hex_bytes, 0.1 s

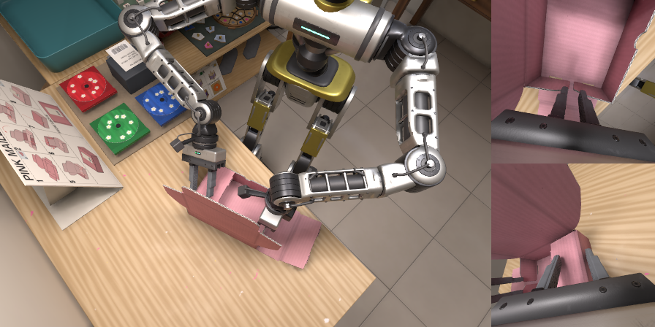R -61 842 322, -5 68 -73, -81 40 42, 46. L 126 852 251, -1 100 0, 46 0 89, 21. Base. Camera 920, 6 90 43, 100 -7 0

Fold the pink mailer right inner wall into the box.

7F37F380B76F80577E94E800800800800800800CAA800800800
